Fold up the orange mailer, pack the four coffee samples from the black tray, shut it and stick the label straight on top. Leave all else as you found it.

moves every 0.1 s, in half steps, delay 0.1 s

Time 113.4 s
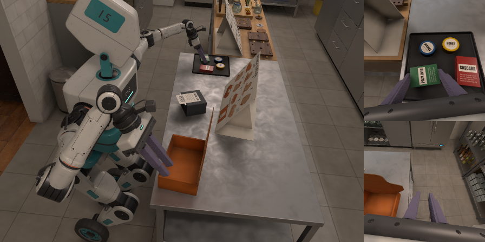C542 R497669387556581484473500404026e419674376 L550751692549587503507500400083e457698644

hold
L500488500
L500468500
L501442494
L501412488
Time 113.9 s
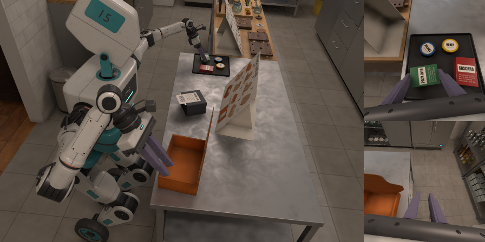C542 R497668387556581484473500404026e419674376 L549748692549587503507500400083e457697644

L500410460e504502500
L502436418500504502500
L503466388500506502500
L501488373498506502500
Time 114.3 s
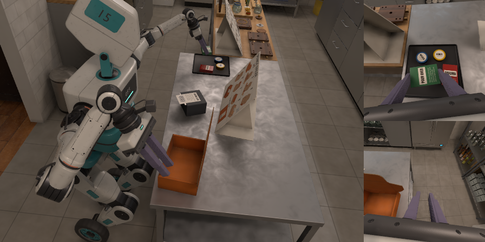C542 R497668387556581484473500404026e419674376 L550731682549587503506501400083e456698644

L501498367498506500500e476528500
L501500365498508500500
L501500365496508500500
L501502365496508502500
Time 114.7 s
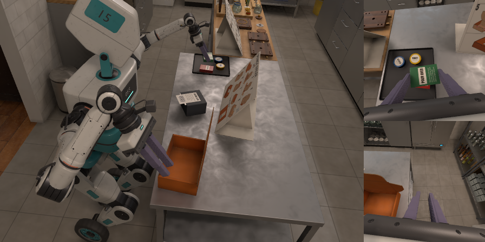C542 R497669387556581484473500404026e419674376 L550729654549587502502502400083e450703644

L501502367498508502500e514494499
L501500367498508502500
L501500365
L501502365498506502500
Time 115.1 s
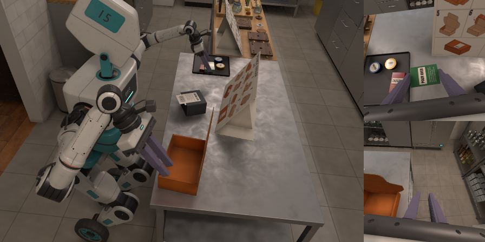C542 R497669387556581484473500404026e419674376 L551728625549587500497501400083e452701644

L501500367498508500500
L501500367498508500500
L499500367498508500500
L499500369498508502500
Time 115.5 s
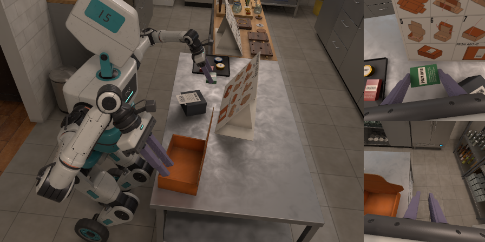C542 R497668387556581484473500404026e419674376 L551728596549587497493501400083e463692643

L497498369498506502500e578438466
L491498370498506500500e579434454
L483496372500508500500e576436447
L475500373500508500500e577440433
